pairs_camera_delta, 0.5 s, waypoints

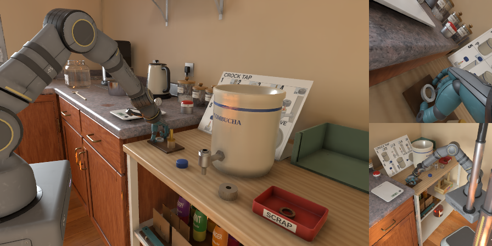R -96 72 933, -3 96 28, 60 -21 77, 29, tips 13 11 91, 13 67 91, 5 37 62. Base. Camera 1203, 3 -96 -28

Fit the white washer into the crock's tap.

position x=+0 y=+2 z=+1 rotation rx=-0.1 ry=+0.0 rz=+0.0 grip=-8 thumb thumb_x=+1 thumb_y=+6 thumb_z=+0 index index_x=+1 index_y=-6 index_z=+0 middle middle_x=+0 middle_y=+0 middle_z=+0 | base forward=+0 left=+0 turn_left=+0.0
